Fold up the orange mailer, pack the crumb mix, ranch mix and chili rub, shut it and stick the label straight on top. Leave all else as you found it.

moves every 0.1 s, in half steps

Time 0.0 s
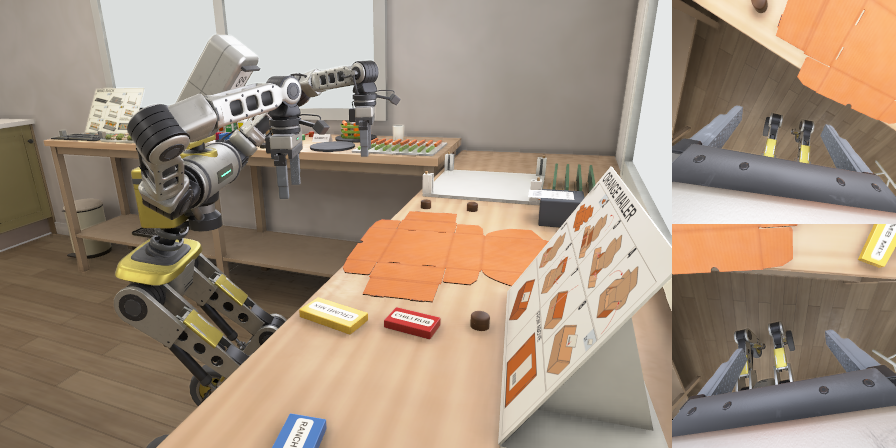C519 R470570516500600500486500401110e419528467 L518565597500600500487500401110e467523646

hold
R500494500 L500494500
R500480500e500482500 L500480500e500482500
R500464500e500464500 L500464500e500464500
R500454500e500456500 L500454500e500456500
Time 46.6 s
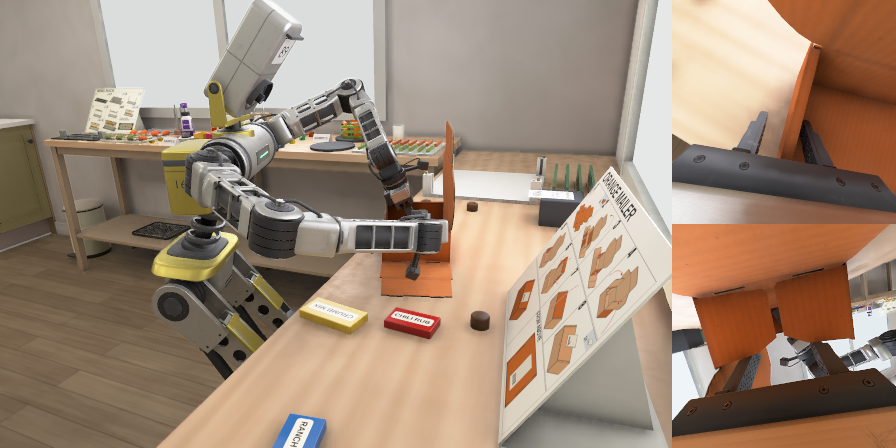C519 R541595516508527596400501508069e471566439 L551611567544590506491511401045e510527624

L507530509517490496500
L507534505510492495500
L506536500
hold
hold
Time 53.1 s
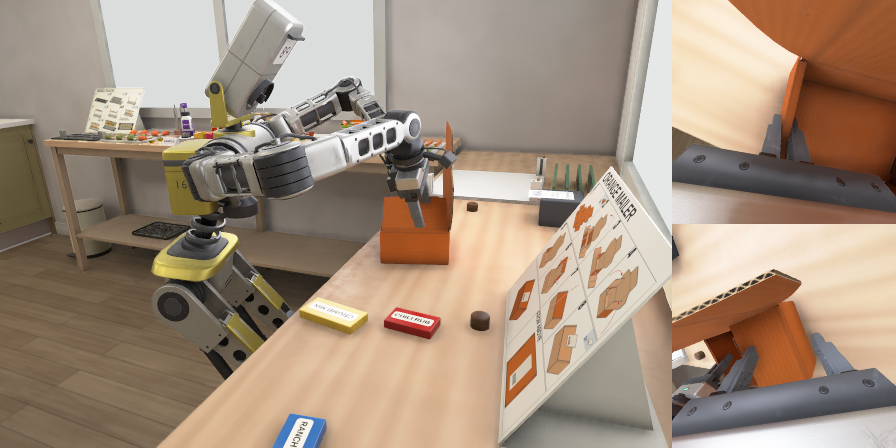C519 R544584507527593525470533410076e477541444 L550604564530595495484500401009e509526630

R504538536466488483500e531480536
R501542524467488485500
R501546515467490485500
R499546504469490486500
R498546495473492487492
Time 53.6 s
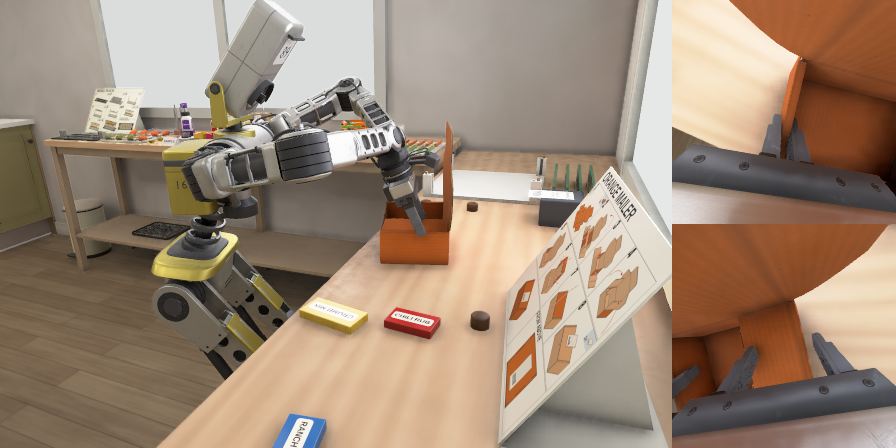C519 R545593513539592501482509402076e484537452 L550604564530595495484500401009e509526630

R497542486483496494500
R496536481494498498486
R496530477
R495522473499500502486
R495510473
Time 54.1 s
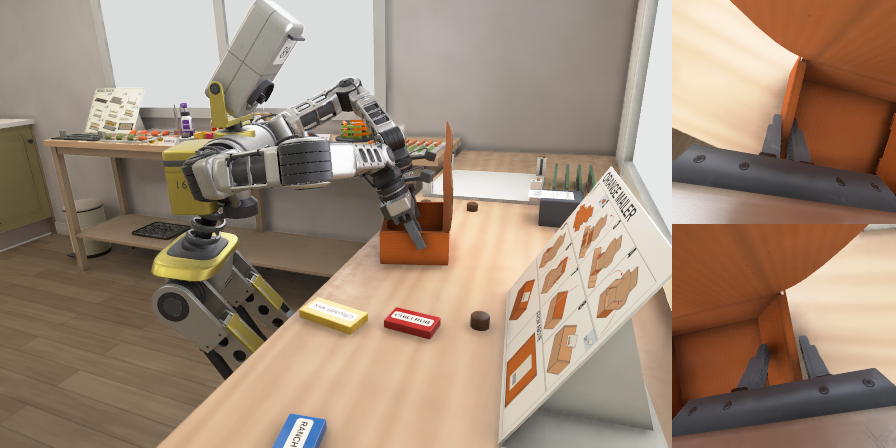C519 R544603508544589494486500401041e484541451 L550604564530595495484500401009e509526630

R497506475499502502493
R499524487
R501544498499500502492
R500546500
R500540496 L503500503
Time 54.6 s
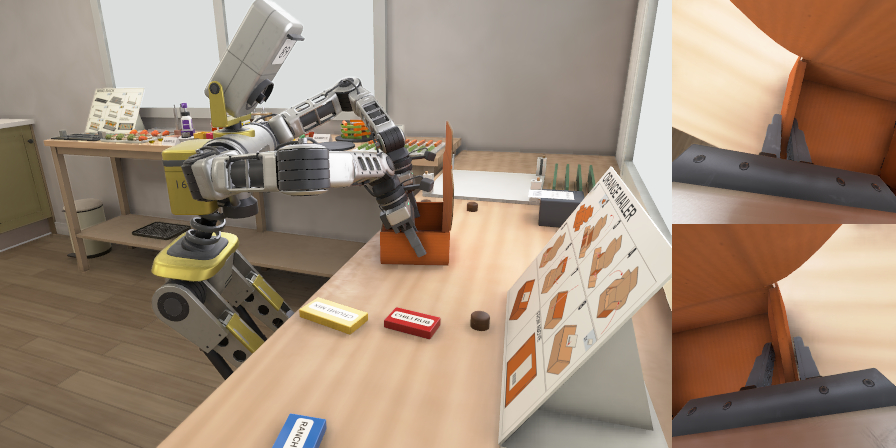C519 R544608508545589495487502401028e483543450 L550604564531595495485499401009e509526630

R498526493
R499516491497504503484
R499508491
R499504497497500503492
R498500499499500504493
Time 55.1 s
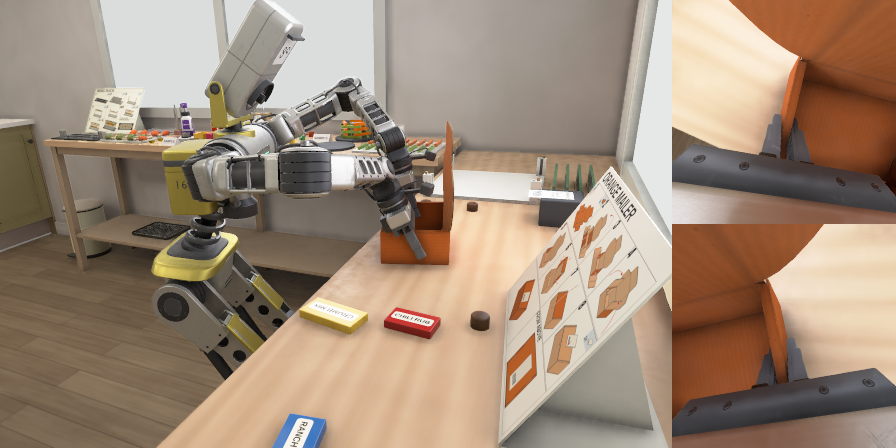C519 R544609507544589493485500401009e484544450 L550604564531595495485500401009e509526630

R499498502499500502495
R499498502499500502495
hold
hold
R499508502502498501507
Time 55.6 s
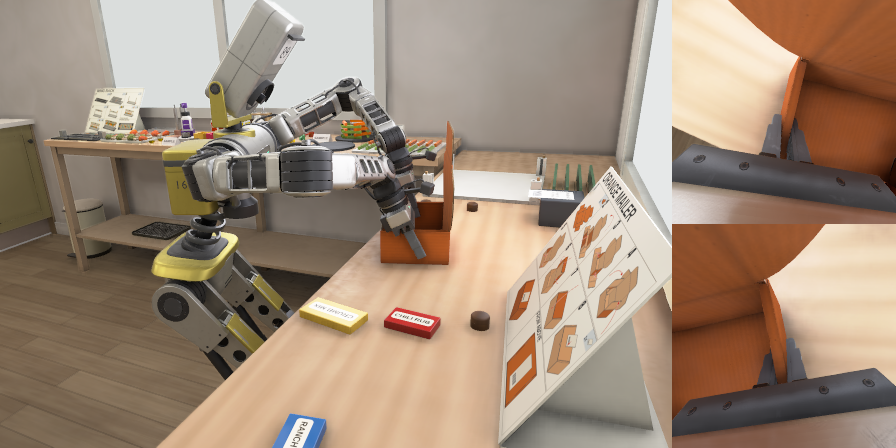C519 R544609507544590493485499401009e484544450 L550604564530595496485500401009e509526630

R499518502
R499522502
R499528502501500503500
R499528502501500503507
R497528501500500504535
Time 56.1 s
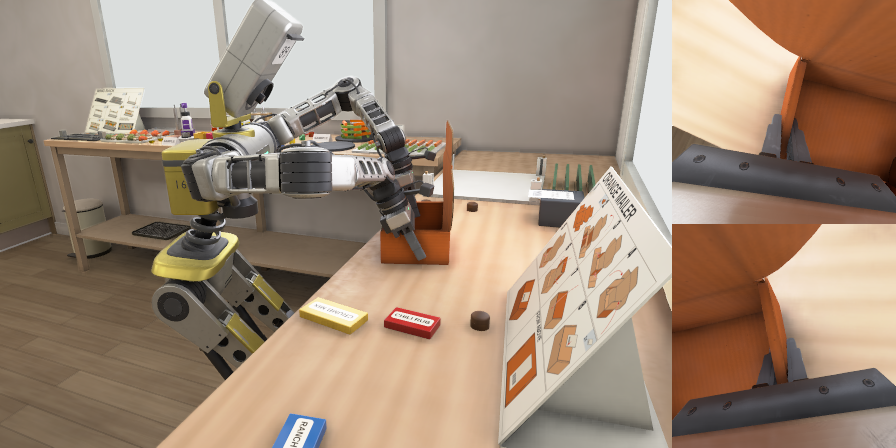C519 R544610507545589493484500401010e484544450 L550604565531595496485500401009e509526630

R498526499497502503500
R500520494491506501500
R501522487482510502500
R499524485476512501500
R501526487478512502500e525494535
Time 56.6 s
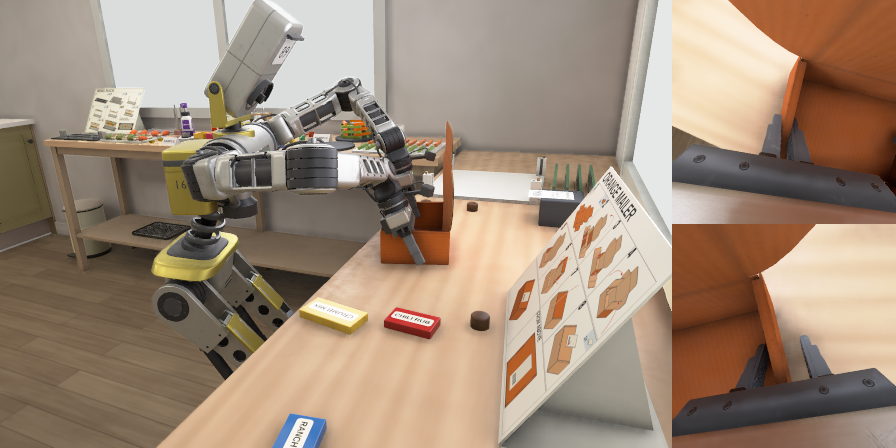C519 R543611505541590482480489403045e487543454 L550604565531595496485500401009e509526630

R502530490483510500500
R502534494
R501536496493506497500
hold
R503536499494504498500
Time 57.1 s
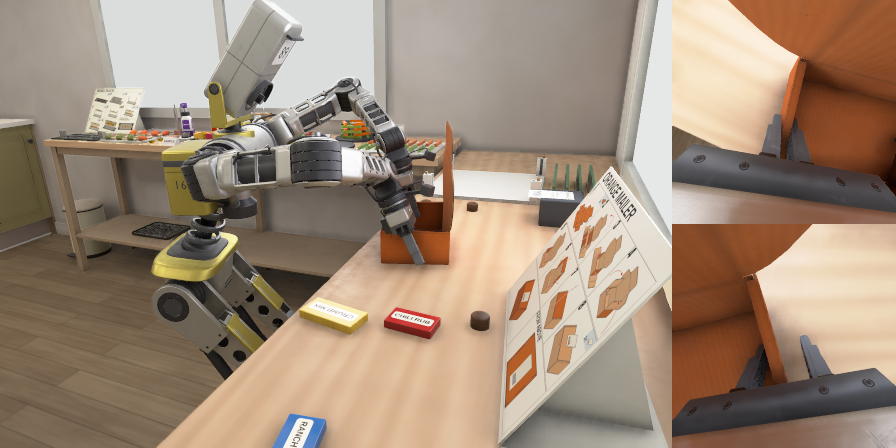C519 R543611504539589476478484404045e489542457 L550604565531595496485501401009e509527630

hold
hold
R506508507507498494500 L501498496500500500519
R505478515518492492500 L499490497
R500440511514494492500 L491454501
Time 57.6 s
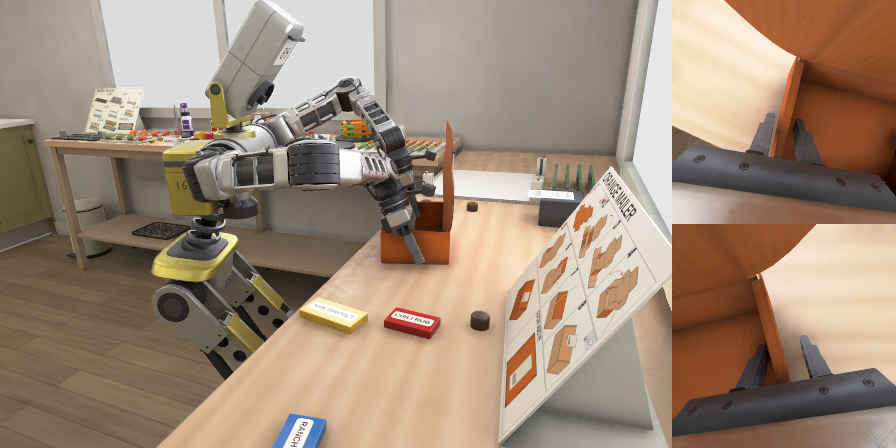C519 R543610506540590485481492402045e487542454 L550603564531595496485501401028e508526630

R492408503 L478420507499500502500
R482402495499502497500 L457420522500500504500
R477412487500506500500 L437440536501498509512e463464546
R464434465503512503500 L424462548502496511500e460474553
R449458442505516504531 L417480554501498513500e460488560
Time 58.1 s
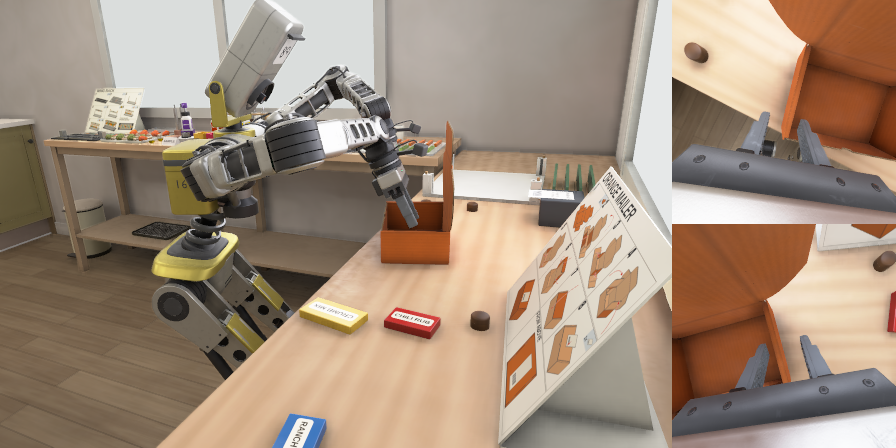C519 R537587503540590486477495403045e479532449 L537586572526597496486500401040e500517640

R444484429504516506500 L412492556501498513500e457498561
R441500426502516505500 L418494552501496513500
R439510423502516505500 L449498532503498510500
R441512424504516506500 L483500511
R441514424504516506500
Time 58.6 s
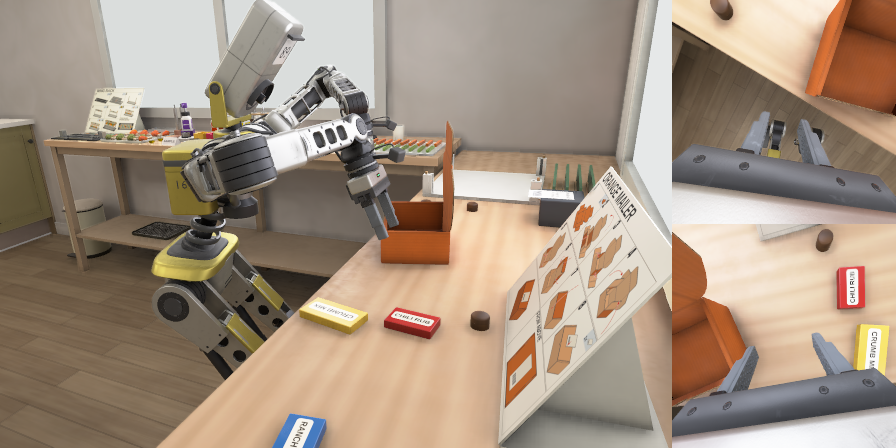C519 R521586483534593484463498407076e459537434 L521584582518598498487500401040e492518651

R441514426504516506500
R441514426504516506500
R441514426504516506500
R441514426504516506500
R441514424504518506500
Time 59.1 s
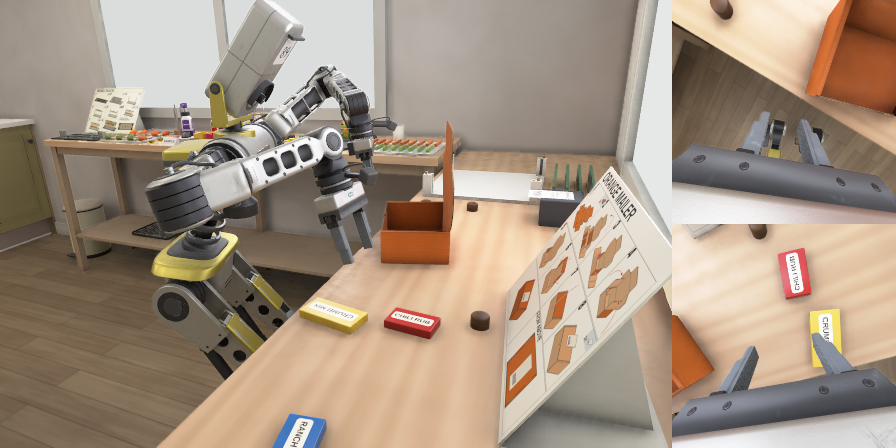C519 R504589462527595484450500414076e435549425 L521584582517598498488500401040e492518651

R441512424504516506500
R443516431502514505500
R464538459501510503500
R489554485
R501538498
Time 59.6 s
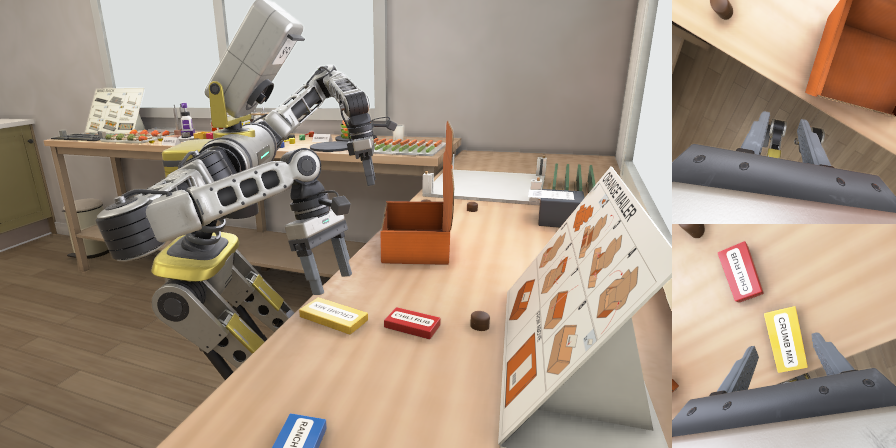C519 R493598449522596484441500419076e417558426 L521584582517598498488500401040e492518651

hold
hold
hold
hold
R499520502500500500497
R499542502
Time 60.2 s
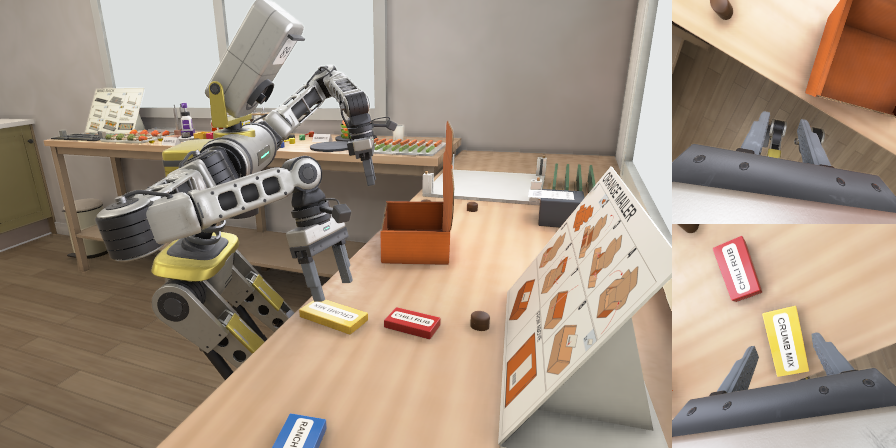C519 R493601449522596483441500419072e417558426 L521584582517598498488500401040e492518651

R499550502
R499546502e497506503
R500540500e497508501
R500530500
R498518499
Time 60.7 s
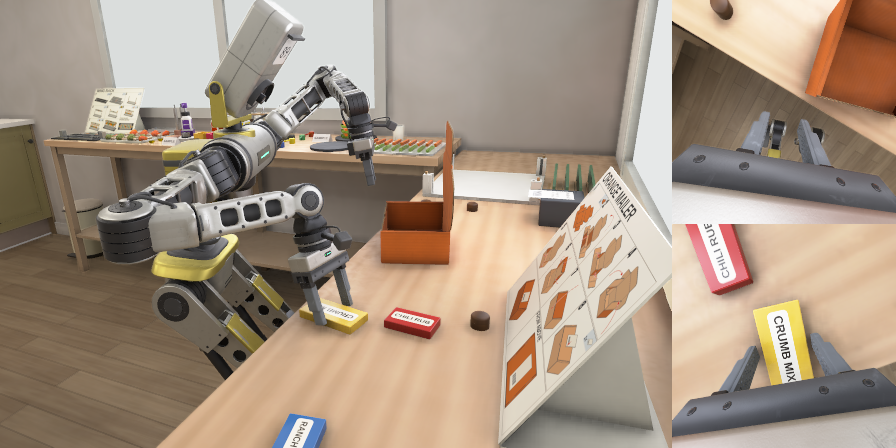C519 R493612449522596484441500419073e416559426 L521584582517598498488500401040e492517651

hold
R500500500
R502498501500500500497
hold
R500500500500500500497
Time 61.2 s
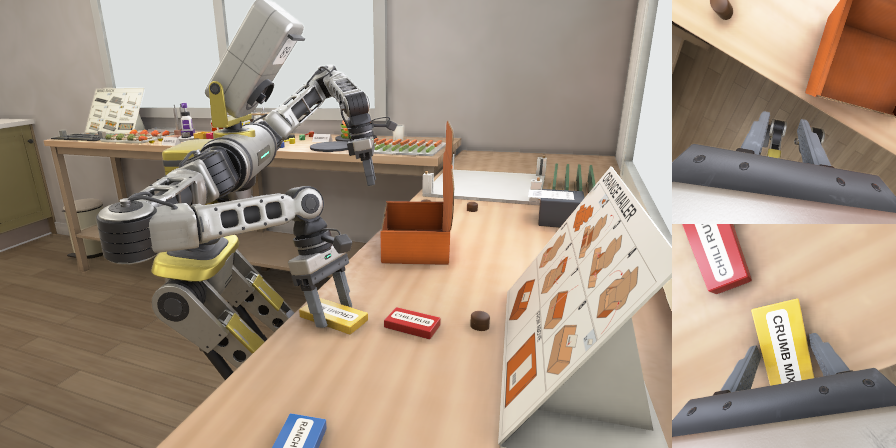C519 R493613449522596484441500419070e416559426 L521584582517598498488500401040e492517651

hold
R500500500500500500497
R500500500
R500500500500500500497
hold
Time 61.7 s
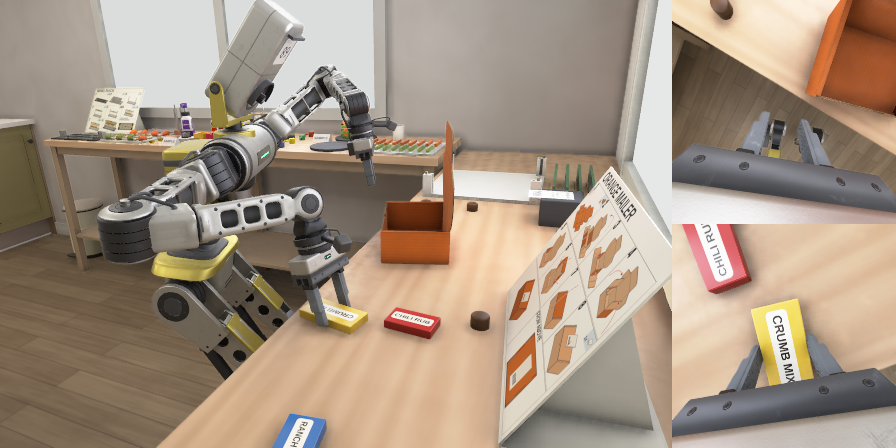C519 R493613449522596484441500419061e416559426 L521584582517598498488500401040e492517651

R500500500500500500497
hold
R500500500500500500497
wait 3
R500500500500500500497
R500492500
R500478500
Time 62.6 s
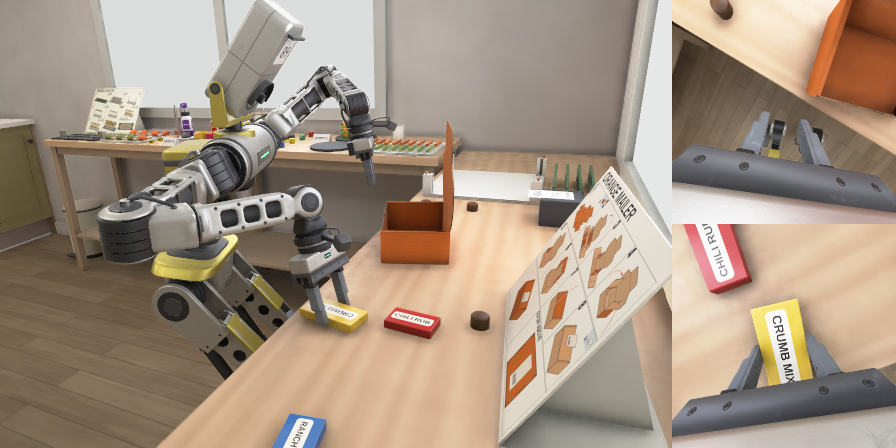C519 R493612449522596484441500419058e416559426 L521584582517598498488500401040e492517651

R500458500
R500446500
R500462500
R500486500
hold
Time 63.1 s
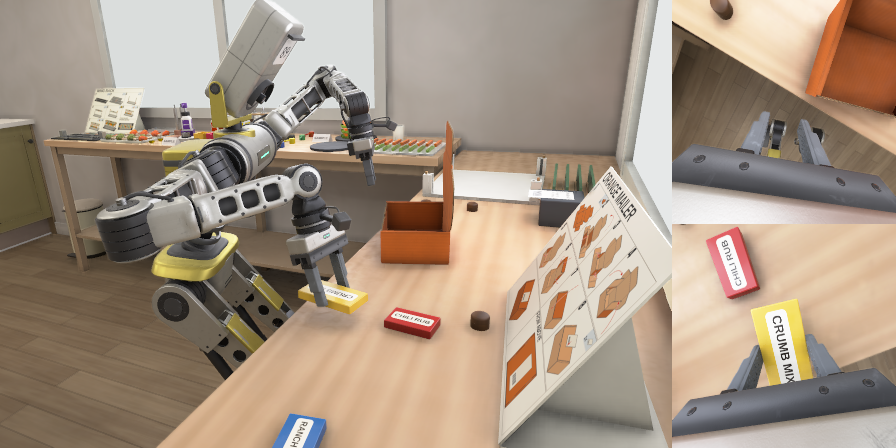C519 R493603449522596484441500419058e417558426 L521584582517598498488500401040e492517651

hold
R513474522500498500500
R528450545500494500500
R540454563500488500500
R547472574500486500500
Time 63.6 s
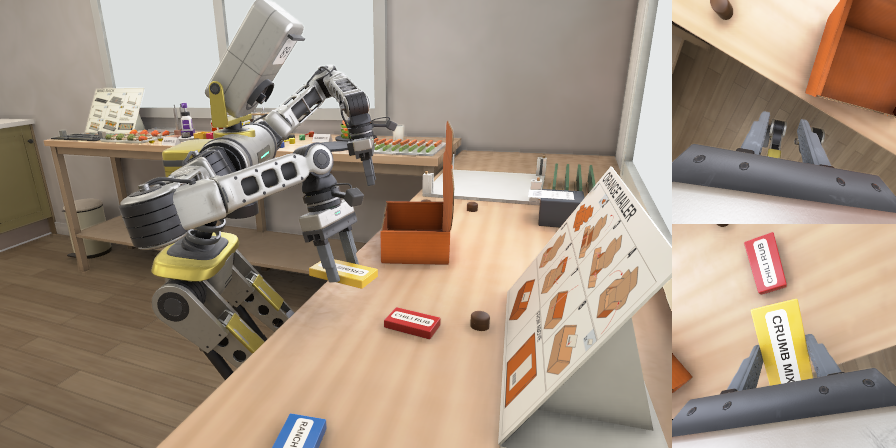C519 R500595459523596485446500416058e427553425 L521584582517598498488500401040e492517651

R550480581500486500500e593448508
R551482584500486500500e596446517
R552482582500486500500e596450528 L499500502
R552484582502484501500e590456534
R552484582503484499500
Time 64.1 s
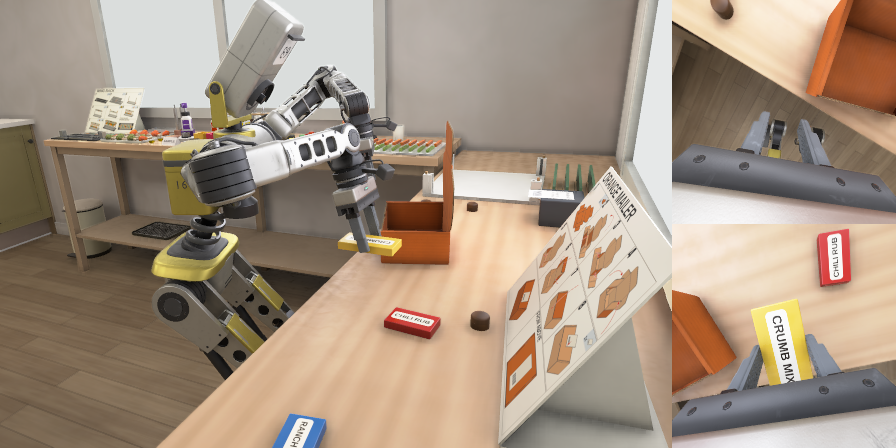C519 R514590482525596488458500409058e454539431 L521584582517598498488500401040e492518651

R552482582501486498500
R552482582500486500500
R552484582500484500500
R550484581501484498500
R550484581501484498500e561476564
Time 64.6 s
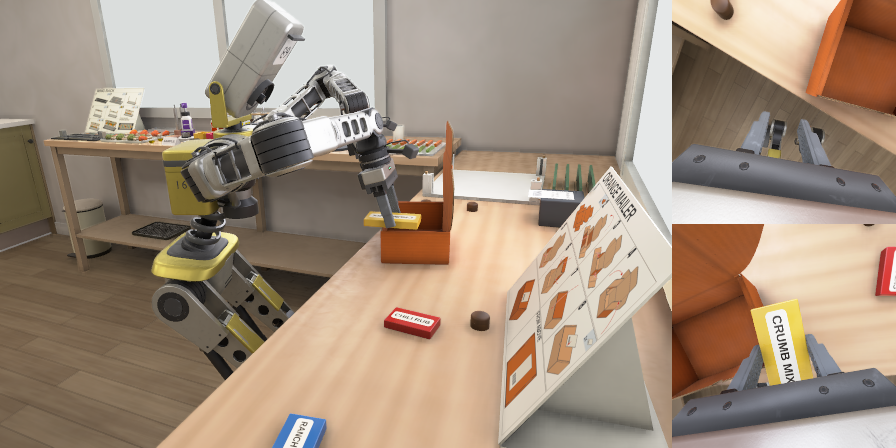C519 R528586505526596492471500404058e475532446 L521584582517598498488500401040e492518651

R552488582500486500500
R552492582500486500500
R547502578501486498500
R543508568501488498500
R530506546501492498500
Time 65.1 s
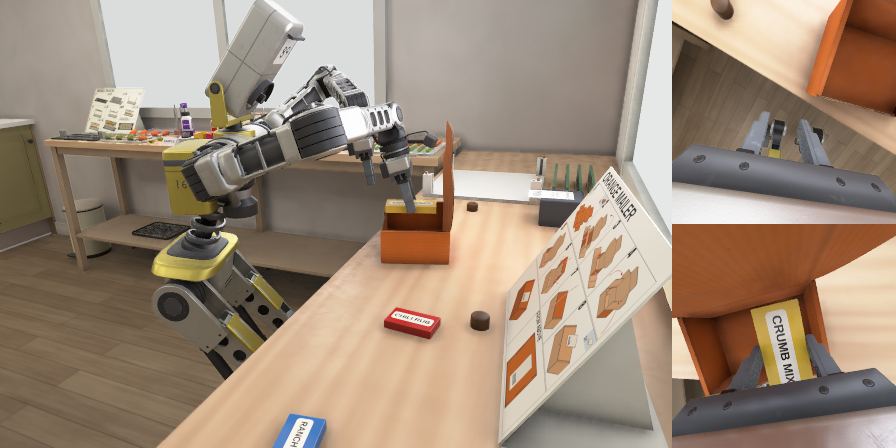C519 R540585524527596495482499402058e490530464 L521584582517598498488500401040e492517651

R515502523
R504500506502498501500
hold
hold
hold
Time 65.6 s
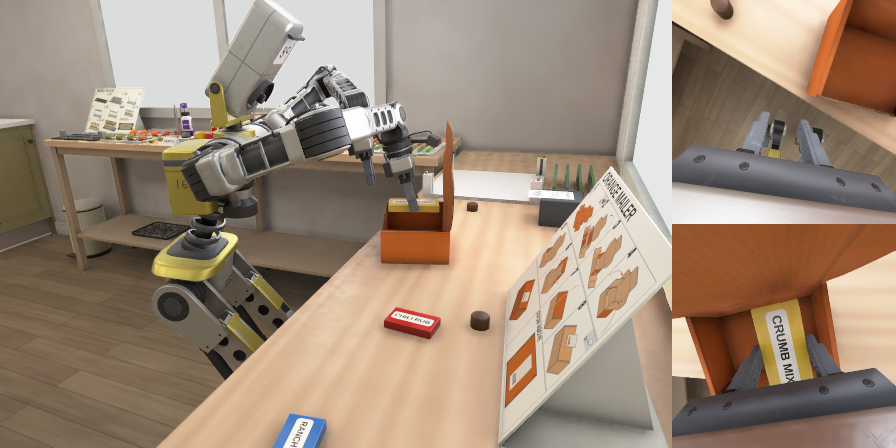C519 R542586527527596496484500401058e492531467 L521584582517598498488500401040e492517651

R503530499
R507560498
R509574499
R506572500e510524506
R504570500e510528506
